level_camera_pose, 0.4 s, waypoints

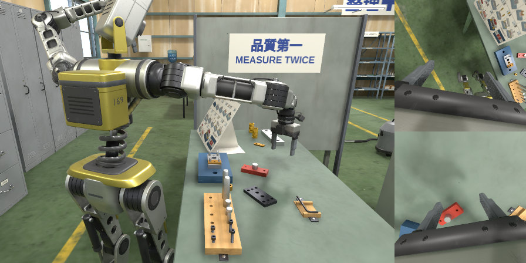R 371 401 1015, 0 100 0, 62 0 -79, 82. L -337 -11 1271, 19 96 22, 78 0 -63, 110. Base. Camera 509, 0 30 95, 100 0 0
R593600504500600500562500421082 L416497568519596522578500437110 B500500500

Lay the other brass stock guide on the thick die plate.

B500500531
